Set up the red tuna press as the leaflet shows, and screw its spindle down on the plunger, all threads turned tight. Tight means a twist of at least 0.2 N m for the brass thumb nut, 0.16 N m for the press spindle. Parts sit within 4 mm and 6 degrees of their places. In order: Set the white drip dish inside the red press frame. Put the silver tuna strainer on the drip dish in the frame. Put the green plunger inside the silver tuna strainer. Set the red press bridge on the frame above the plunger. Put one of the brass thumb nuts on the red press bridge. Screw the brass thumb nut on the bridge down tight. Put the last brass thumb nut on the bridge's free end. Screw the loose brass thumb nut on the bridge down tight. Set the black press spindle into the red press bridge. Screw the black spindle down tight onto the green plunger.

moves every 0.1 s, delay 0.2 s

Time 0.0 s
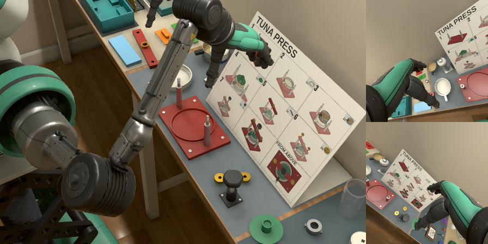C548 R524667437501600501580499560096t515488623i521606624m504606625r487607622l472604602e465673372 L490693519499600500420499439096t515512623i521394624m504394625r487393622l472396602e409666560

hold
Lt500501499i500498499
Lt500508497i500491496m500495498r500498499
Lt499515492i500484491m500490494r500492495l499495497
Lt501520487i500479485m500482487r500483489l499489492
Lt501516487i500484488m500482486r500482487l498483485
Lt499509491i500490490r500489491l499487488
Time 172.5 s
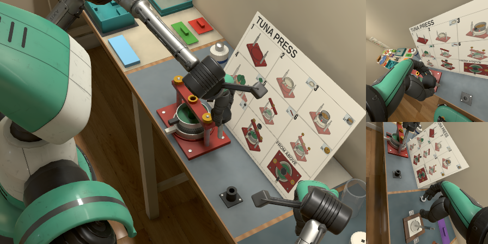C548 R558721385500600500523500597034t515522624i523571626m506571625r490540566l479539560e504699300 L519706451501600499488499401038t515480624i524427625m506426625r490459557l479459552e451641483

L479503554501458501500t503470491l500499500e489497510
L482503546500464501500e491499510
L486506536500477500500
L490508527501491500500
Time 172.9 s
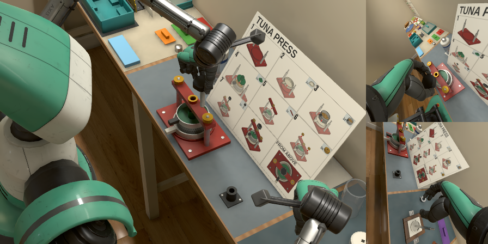C548 R558720385500600500523500597034t515522624i523571626m506571625r490540566l479539560e504699300 L510707475501600499548499412038t515480624i525427625m507426625r490457556l478458551e446641489

L494506515501498501500
hold
hold
hold
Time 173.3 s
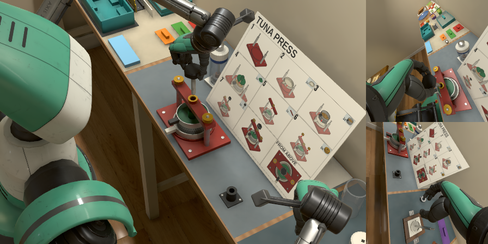C548 R558721385500600500523500597034t515522624i523571626m506571625r490540566l479539560e504699300 L506710485500600500560500420038t515480624i525427625m507426625r490457556l478458551e444642492

hold
hold
L499502501
L499504500
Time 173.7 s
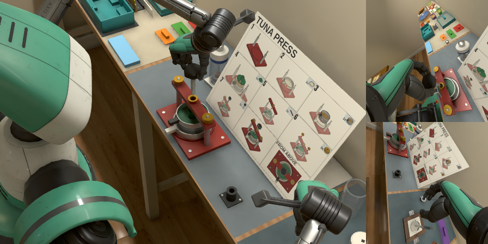C548 R558721385500600500523500597034t515522624i523571626m506571625r490540566l479539560e504699300 L506710485500600500560500420038t515480624i525427625m507426625r490457556l478458551e444642492

L499505500
L499505501
L499506501
L500505501
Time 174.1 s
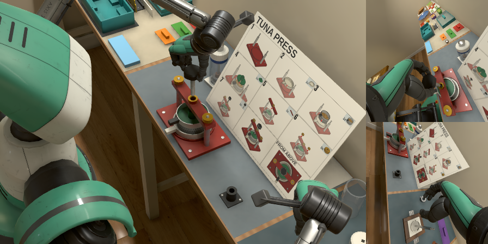C548 R558721385500600500523500597034t515522624i523571626m506571625r490540566l479539560e504699300 L506711485500600500560500420038t515480624i525427625m507426625r490457556l478458551e444643493

L500505500t504470491i497515496
L500505500
L499505500
L499505500500500499500t504469490i498516496
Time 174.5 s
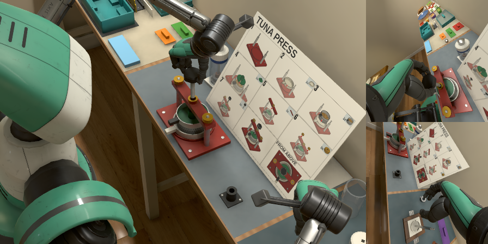C548 R558721385500600500523500597034t515522624i523571626m506571625r490540566l479539560e504699300 L506714485500600500560500420038t515480624i524427625m507426625r490457556l478458551e445644493

L500505500
L500505500
L500505500t503468490i498517496
L500506500
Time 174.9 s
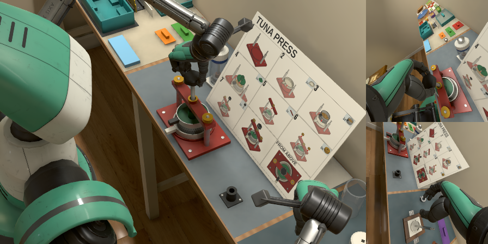C548 R558721385500600500523500597034t515522624i523571626m506571625r490540566l479539560e504699300 L506716485501600500560500420038t517480624i524427625m506426625r490457556l478458551e445644494

L500505500
L499505500
L499505500
L500505500t502469490
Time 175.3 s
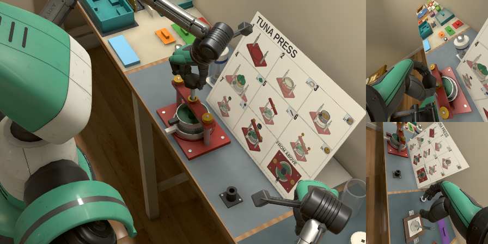C548 R558721385500600500523500597034t515522624i523571626m506571625r490540566l479539560e504699300 L506719485501600500560500420038t517480624i524427625m506426625r490457556l478458551e446645494

L500505500
L500505500
L500505500
L500505500
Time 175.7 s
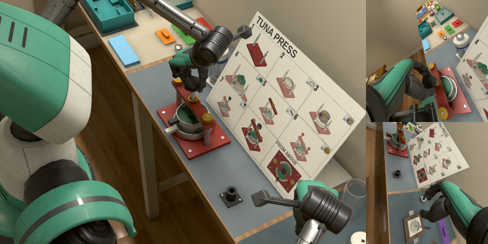C548 R558721385500600500523500597034t515522624i523571626m506571625r490540566l479539560e504699300 L506721485501600500560500420038t516480624i524427625m506426625r490457556l478458551e447646495

L500505500
L500505500
L499505500e502499497
L499505500
